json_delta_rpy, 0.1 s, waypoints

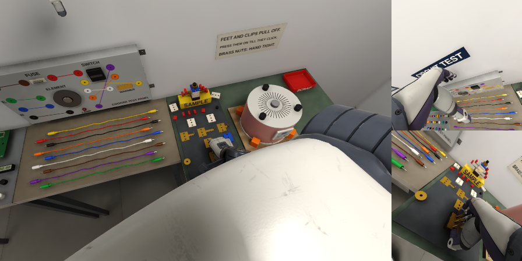R 301 -264 805, 0 0 -100, 96 -29 0, 24, tips 17 19 107, 17 72 108, 6 45 63, -10 43 56, -22 42 51. L 624 -35 1322, 0 0 -100, -100 0 0, 96, tips 15 12 123, 21 -106 124, 4 -106 125, -13 -107 122, -28 -104 102. Base. Head -34 60. Camera 105 -37 1521, 41 -28 -87, -56 -83 0

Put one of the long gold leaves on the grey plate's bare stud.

{"right": {"position": {"x": 0.0, "y": -0.2, "z": -0.4}, "rotation": {"roll": 0.0, "pitch": 0.0, "yaw": -0.5}, "grip": 0.29, "thumb": {"thumb_x": -0.2, "thumb_y": -1.9, "thumb_z": 0.0}, "index": {"index_x": -0.5, "index_y": 2.9, "index_z": 0.1}, "middle": {"middle_x": 0.0, "middle_y": 0.0, "middle_z": -0.1}, "ring": {"ring_x": -0.3, "ring_y": -0.5, "ring_z": 0.1}, "little": {"little_x": 0.8, "little_y": -1.1, "little_z": 1.2}}, "left": {"position": {"x": 0.1, "y": -0.1, "z": -0.1}}, "base": {"forward": -0.1, "left": -0.1, "turn_left": 0.0}, "head": {"pan": -0.1, "tilt": -0.1}}
